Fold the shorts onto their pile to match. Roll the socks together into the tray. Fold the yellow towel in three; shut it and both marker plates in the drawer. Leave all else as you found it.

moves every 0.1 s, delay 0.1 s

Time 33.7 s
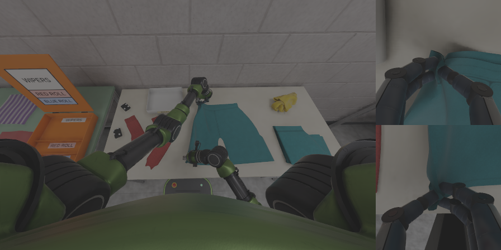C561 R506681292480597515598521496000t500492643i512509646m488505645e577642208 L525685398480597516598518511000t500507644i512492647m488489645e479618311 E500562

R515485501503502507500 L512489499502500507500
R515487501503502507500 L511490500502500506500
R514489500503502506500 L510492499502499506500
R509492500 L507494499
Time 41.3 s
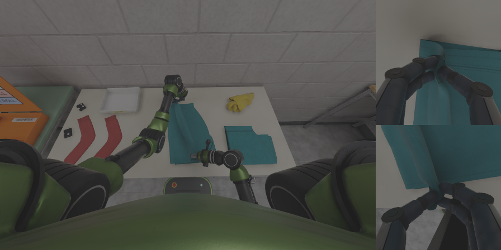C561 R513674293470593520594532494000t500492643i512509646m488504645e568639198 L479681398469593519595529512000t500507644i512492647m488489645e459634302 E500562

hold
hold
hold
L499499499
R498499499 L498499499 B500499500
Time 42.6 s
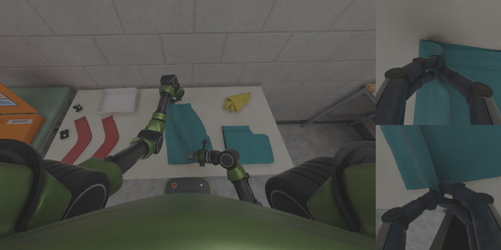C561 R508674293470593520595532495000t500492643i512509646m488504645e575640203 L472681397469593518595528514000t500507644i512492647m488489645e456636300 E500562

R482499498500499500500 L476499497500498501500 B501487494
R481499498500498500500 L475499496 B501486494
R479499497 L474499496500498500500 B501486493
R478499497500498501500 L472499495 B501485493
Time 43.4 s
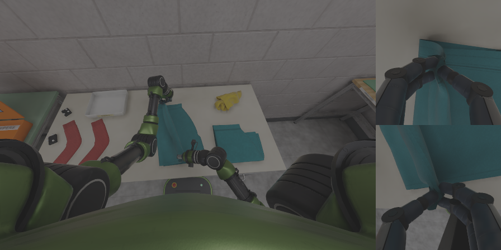C561 R492674292469593519595532500000t500492643i512509646m488504645e581645217 L452681394469593517594528518000t500507644i512492647m488489645e448639297 E500562

R476499496500498501500 L468499494 B502483492
R475499497 L468499494500498501500 B501483492
R475499496500498500500 L469499494501498501500 B501483492
R475499495500498500500 L469499493 B501484492
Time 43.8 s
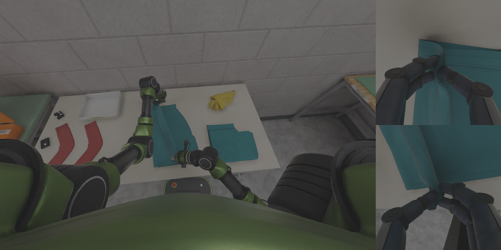C561 R484674291468593518595532501000t500492643i512509646m488504645e581647225 L442681392468593516594529520000t500507644i512492647m488489645e445640295 E500562

R476499495500498500500 L470500493500498500500 B501484492
R477499496 L470499494500498500500 B501484493
R478499496500498501500 L472499494500498500500 B502485493
R480499496 L474499494 B502486493
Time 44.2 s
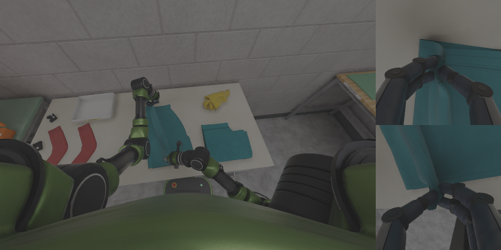C561 R476674290468593517595532503000t500492643i512509646m488504645e578650231 L431681390468593516593528522000t500507644i512492647m488489645e441641294 E500562

R480499496500498500500 L475499494500498500500 B501487493
R481499496 L476499494 B501487494
R483499495500499500500 L478499494 B501488495
R485499496500499501500 L480499495500499501500 B501490495
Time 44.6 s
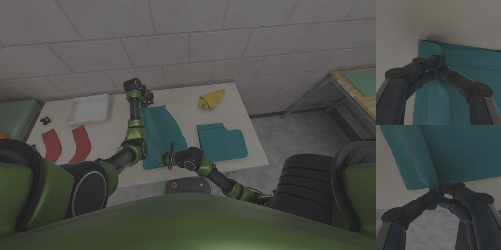C561 R469674289468593517595532505000t500492643i512509646m488504645e574651236 L422680388468593515593528524000t500507644i512492647m488489645e438641292 E500562

R487500497 L483499496 B500491495
R488499497500499500500 L484499496500499500500 B500492496
R490499497 L487499496500499500500 B501493497
R492499497500499500500 L490499496 B501495498
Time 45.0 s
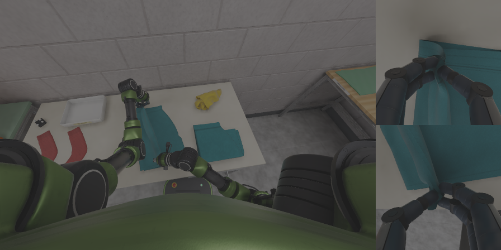C561 R464674288467593516594532507000t500492643i512509646m488504645e570652239 L416680387467593515593528525000t500507644i512492647m488489645e436641292 E500562

R494500498 L493500498 B500496498
L495500498
B500499499
R500499498
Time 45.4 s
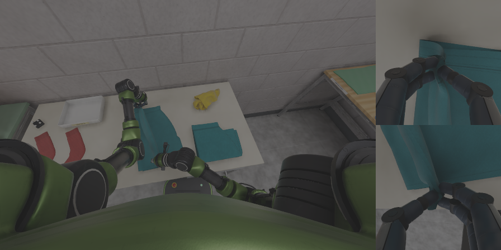C561 R462674287467593516594532507000t500492643i512509646m488504645e569652239 L413681386467593514592529525000t500507644i512492647m488489645e435641291 E500562

hold
L500499500
hold
hold
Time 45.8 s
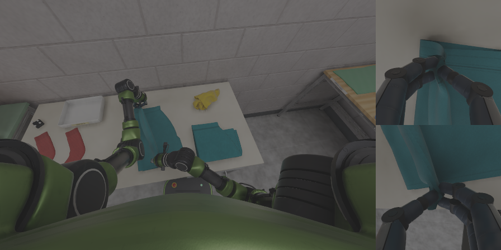C561 R462674287467593516594532507000t500492643i512509646m488504645e569652239 L413681386467593514592529525000t500507644i512492647m488489645e435641291 E500562

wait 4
R505503501500499502500 L505501501499500503500
R510506503499498505500 L510503503499500506500
R515509505499498507500 L514505504498500509500
R516509505499498508500 L515506505498501510500
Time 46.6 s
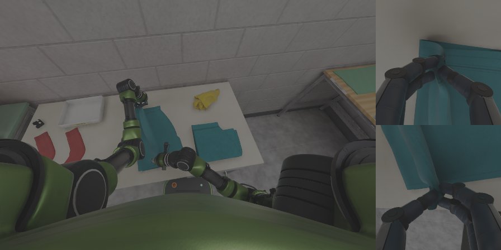C561 R464676288464592515593535509000t500492643i512509646m488504645e572651236 L415682387463592513591533525000t500507644i512492647m488489645e437641292 E500562

R516510506499498508500 L515506505498501511500
R516511506498498508500 L515507505498501511500
R516513506498497508500 L515507505498501512500
R516513506498497509500 L515508504498501512500t500471481
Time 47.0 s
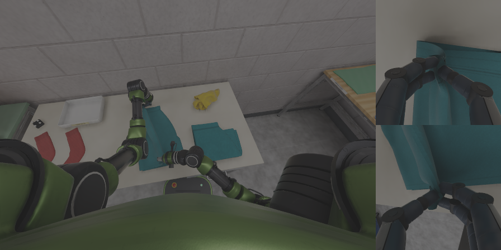C561 R469680291455588512589544510000t500492643i512509646m488504645e575650230 L420684389451587511586545523000t500507644i512492647m488489645e441640294 E500562

R516514506498497509500 L515509504498501513500
R516514506498497510500 L515510504497500513500
R515515505498497510500 L514511504497500513500
R514516505498497509500i500477488 L513511504497500513500
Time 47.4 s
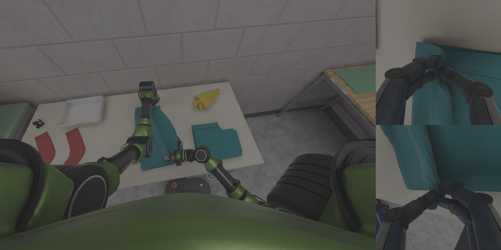C561 R474685293444583507583555512000t500492643i512508645m488504645e574649224 L425688391438578508578559521000t500507644i512491647m488489645e446639297 E500562

R512515505499497509500 L512511503497500513500
R512515504499497508500 L511511503497500512500
R511514504498497508500 L510510503498500512500
R510514503498497507500 L509510502498500511500
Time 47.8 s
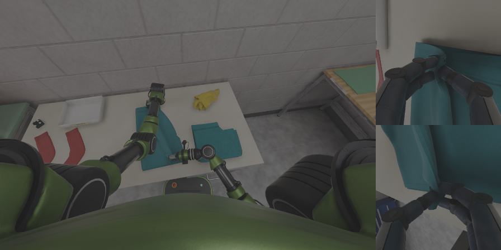C561 R478690295435576503576564514000t500492643i512508645m488504645e570649221 L428692392427568505568571518000t500507644i512491647m488489645e450636301 E500562

R508513503498498507500 L508510502498500511500
R508513502499498507500 L507509501497500510500
R507512502499498506500 L506509501498500509500
R506511502499498506500 L506508500498500508500
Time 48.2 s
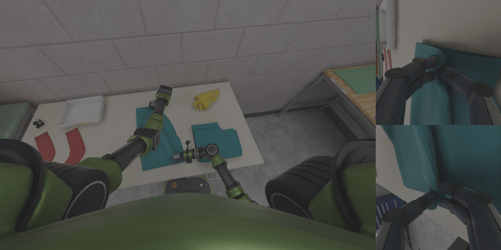C561 R481695296428570500569571515000t500492643i512508645m488504645e566649222 L431695393418558502557581516000t500506644i512491647m488489645e454632306 E500562

L504505500499500506500i500527485
R502503500
hold
hold
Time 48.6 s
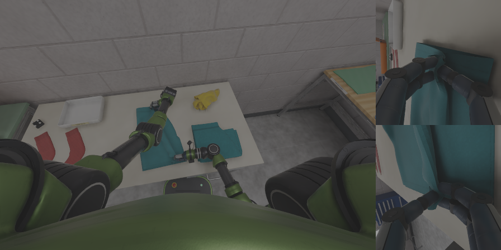C561 R482697297425567498566574515000t500492643i512507645m488504645e564650222 L432697393415552501552584515000t500506644i512491647m488489645e456629308 E500562

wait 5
Rt500523486i500481490m500483491 Lt500475484i500523487m500518491
R500498499t500506496i500496497m500499498 L499497499t500493495i500507495m500504497
R499498498t500486502i500515501m500518502 Lt500515501i500487499m500488501
R499497498t500478502i500521501m500524502 L499496498t500523502i500481500m500482502
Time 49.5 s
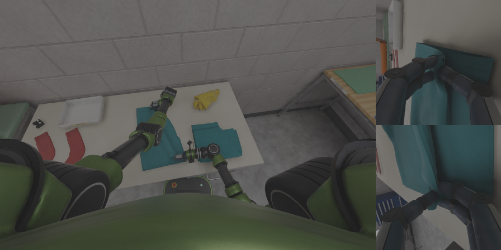C561 R482697297426567498566574515000t500491643i512509645m488506644e565650223 L432697393415552501552584515002t500507643i512490647m488488645e456630308 E500562

Rt500477502i500521501m500525502 L499496498t500525502i500479500m500481502
R499497499t500488501i500512501m500513501 L499496498t500514501i500488500m500490501
R498498499i500504500m500505500 L498497499i500496500
R498498499t500501500 L499498499
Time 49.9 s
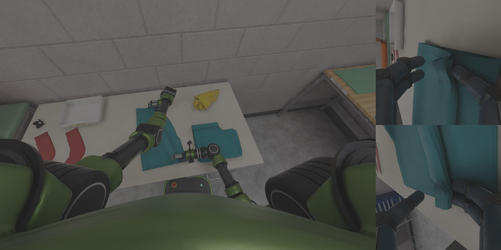C561 R482696297426567498566574515043t500469645i512530647m488528647e565650223 L432696393415552502552584515042t500529645i512470646m488471647e456630307 E500562

Rt500501500i500499500m500502500 L499497499
R499498499 L499497499i500501500
R498498499 L498497498
R498497499 L498497498
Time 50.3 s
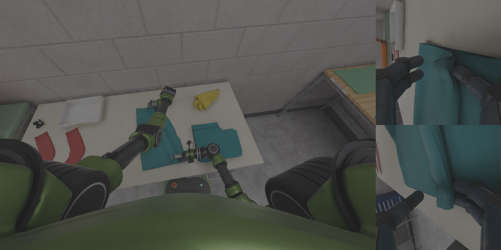C561 R482696297426567498566574515042t500470646i512529647m488530647e565650222 L431695393415552502552584515043t500531645i512471647m488471647e455631307 E500562

R498497499m500499500 L499497498
L499497499t500499500
L499497499
hold
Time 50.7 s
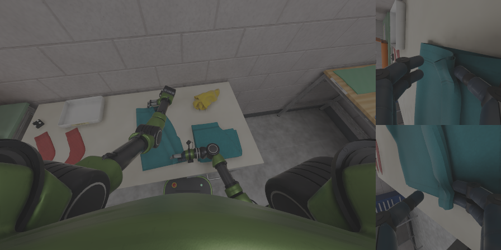C561 R481695297426567498566574515042t500470646i512529647m488529647e565650222 L431694393415552501552584515044t500531646i512471647m488471647e455631306 E500562

Lt500499500
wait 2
R498499498500499495500 L498499498501499494500
R496500498501499490500 L496499498501499487500
R495500498501499486500 L494499498502499483500
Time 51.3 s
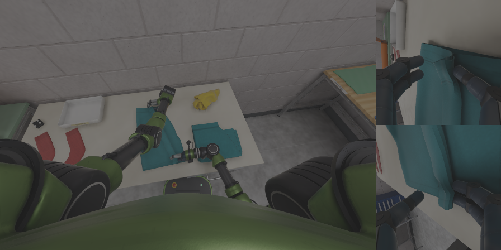C561 R481695296428569497568572516042t500470646i512529647m488529647e566650223 L430694393417555501555582516043t500530646i512471647m488471647e453632305 E500562

R495500498501499485500 L494499498502500482500
R495500498501499484500 L495500497502500482500
R496500499502499484500 L495500498502500482500
R496500499502499485500 L496500498502499482500
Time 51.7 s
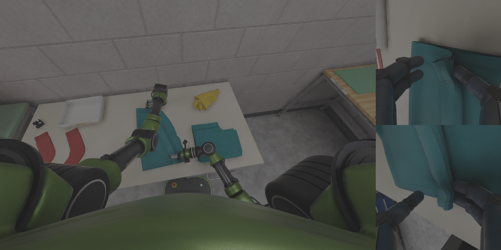C561 R479696296442581498580557517042t500470646i512529647m488529647e568650226 L429694392431572503572567517043t500530646i512471647m488471647e448636301 E500562

R497500499502500485500 L495500498502499482500
R497501499501500485500 L496500498502499482500
R497502499501500485500 L496501498502499482500
R497502499502499485500 L496502498503500482500
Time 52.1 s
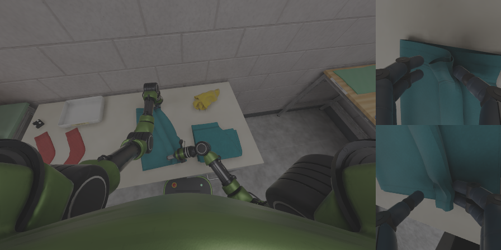C561 R479696296458591499589541519042t500470645i512529647m488529647e568651230 L428695392449586504585549520043t500530646i512471647m488471647e443637299 E500562

R497502499502499486500 L496502498503500482500
R498502499502500486500 L497503498502500482500
R498502500501500486500 L497503498502500482500
R498502499501500485500 L497503498502500482500
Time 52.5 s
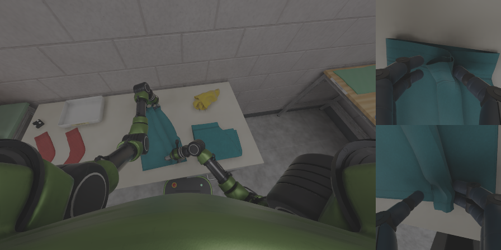C561 R478697296475597501595524520042t500470646i512529647m488529647e566652236 L427697392469595507593529521043t500530646i512471647m488471647e438637298 E500562

R498503500501500485500 L497503498502499482500
R498503499502500486500 L497503498502499482500
R499503500502500487500 L499503499502500483500
R504502500501500491500 L504503500502500488500
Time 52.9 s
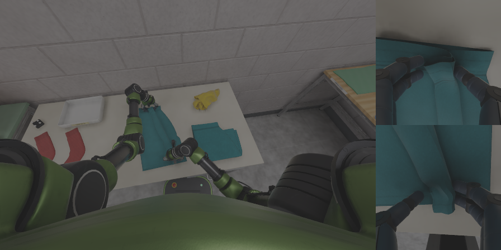C561 R478699296495600503598504520042t500470646i512529647m488529647e562653241 L427698391494599509597504522043t500530646i512471647m488471647e433637298 E500562

R510500502 L511501501
R514500502 L516500502
R516499502 L518499502
R516500502 L517499502m500501500
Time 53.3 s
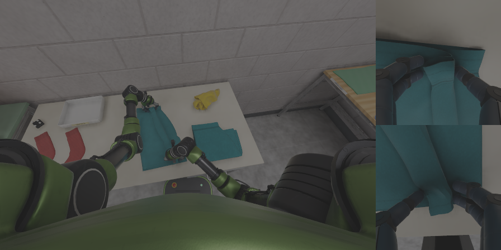C561 R482699297499600503598500520042t500470646i512529647m488529647e563653240 L431699392499599510597499522043t500530646i512471647m488470647e434637298 E500562

R515500503 L516499502
R514500503 L516500502
R515499502 L517500503
R515499502 L517499503
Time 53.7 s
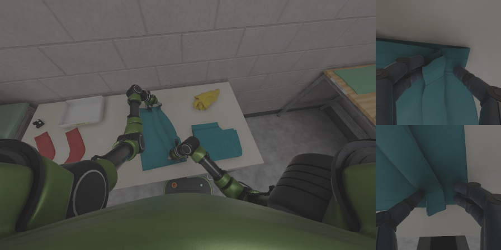C561 R486699298499600503598501520042t500470646i512529647m488529647e564653238 L436699393499599510597499522043t500530646i512471647m488471647e436637299 E500562

R515499502 L517499503
R515500503 L517499502
R515500502 L517499502
R515500502 L517499502
